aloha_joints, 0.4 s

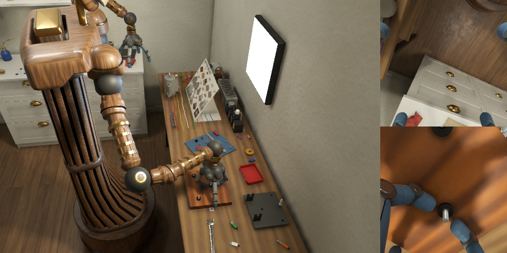R joints 92 58 -104 107 56 -87 33, 510 -502 855, 0 1 -100, 98 -21 0, 37, tips 0 -29 163, 128 0 171, 0 28 162, -124 -1 172. L joints 107 124 -111 139 100 -52 83, 330 528 1127, 0 0 -100, -49 -87 0, 195, tips 0 110 179, 110 0 179, 0 -110 179, -110 0 179. Torso joints 446. Base. Camera 18 -1461 2166, 27 72 -64, 94 -33 2
[1.863, 2.156, -1.942, 2.426, 1.746, -0.906, 1.452, 1.00, 0.000, 0.110, 0.179, 0.110, 0.000, 0.179, 0.000, -0.110, 0.179, -0.110, 0.000, 0.179, 1.598, 1.013, -1.817, 1.870, 0.973, -1.524, 0.568, 0.19, 0.000, -0.029, 0.163, 0.128, 0.000, 0.171, 0.000, 0.028, 0.162, -0.124, -0.001, 0.172, 0.446, 0.000, 0.000, 0.000]

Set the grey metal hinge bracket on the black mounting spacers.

[1.864, 2.156, -1.942, 2.426, 1.746, -0.906, 1.452, 1.00, 0.000, 0.110, 0.179, 0.110, 0.000, 0.179, 0.000, -0.110, 0.179, -0.110, 0.000, 0.179, 1.592, 1.123, -1.777, 1.877, 1.086, -1.529, 0.329, 0.45, 0.000, -0.055, 0.179, 0.145, 0.000, 0.158, 0.000, 0.057, 0.179, -0.145, 0.000, 0.159, 0.446, 0.000, 0.000, 0.000]
